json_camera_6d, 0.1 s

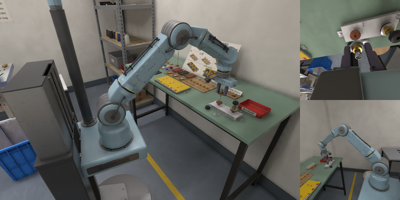R 385 -50 899, 3 86 51, 53 42 -73, 33. Base. Camera 1386, -3 -86 -52
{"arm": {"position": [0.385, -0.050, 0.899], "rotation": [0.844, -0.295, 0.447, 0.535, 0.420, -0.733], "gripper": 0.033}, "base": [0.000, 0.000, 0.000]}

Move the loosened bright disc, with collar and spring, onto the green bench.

{"arm": {"position": [0.387, -0.052, 0.899], "rotation": [0.844, -0.296, 0.447, 0.535, 0.419, -0.733], "gripper": 0.028}, "base": [0.000, 0.000, 0.000]}
